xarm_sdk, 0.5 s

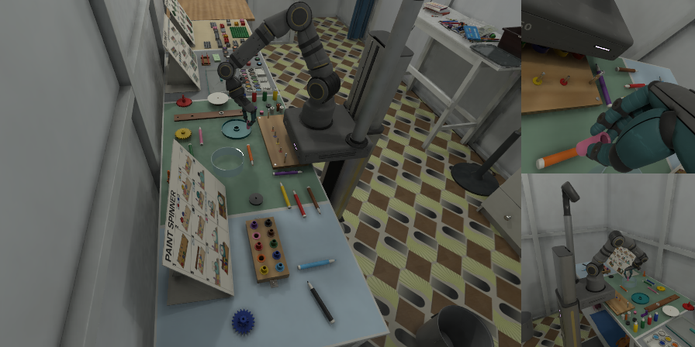R 353 -9 145, 0 0 -100, -60 80 -1, 7, tips 13 29 105, 21 47 105, 5 49 105. Base. Camera 513 909 858, -16 -65 -74, -98 19 5
arm.set_servo_cartesian([352.7, -9.2, 145.2, -179.7, 0.0, -142.9])
arm.set_gripper_position(70)
arm.move_thumb(12.9, 29.1, 104.5)
arm.move_index(20.7, 47.3, 105.3)
arm.move_middle(5.0, 49.5, 105.4)
base.move(0.0, 0.0, 0.0)

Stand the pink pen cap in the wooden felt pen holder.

arm.set_servo_cartesian([374.8, 135.7, 154.4, -179.8, 0.0, -128.7])
arm.set_gripper_position(0)
arm.move_thumb(13.9, 39.9, 101.3)
arm.move_index(19.3, 41.8, 103.4)
arm.move_middle(4.8, 43.7, 103.0)
